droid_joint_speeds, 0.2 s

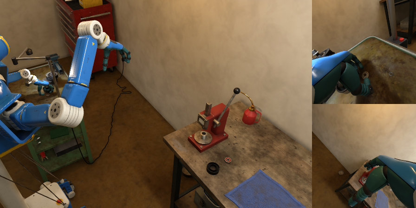R joints 105 89 -56 89 96 -98 27, 517 -352 626, 0 0 -100, 100 0 0, 96, tips 15 -12 123, 21 106 124, 4 106 125. L joints -21 54 10 93 84 -50 -28, 399 488 9, -4 -20 -98, -98 18 0, 21, tips 17 -22 106, 17 -72 108, 6 -44 74. Torso joints 687. Base. Camera -18 -1239 1254, 50 58 -64, 76 -65 1

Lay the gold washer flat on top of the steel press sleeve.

[0.00, 0.01, 0.00, 0.01, 0.01, 0.00, 0.00, 0.00, 0.000, 0.000, 0.000, 0.000, 0.000, 0.000, 0.000, 0.000, 0.000, 0.11, -0.06, -0.08, -0.16, -0.01, 0.03, -0.10, 0.78, 0.000, 0.000, 0.000, 0.000, 0.000, 0.000, 0.000, 0.000, 0.000, 0.000, 0.000, 0.000, 0.00]
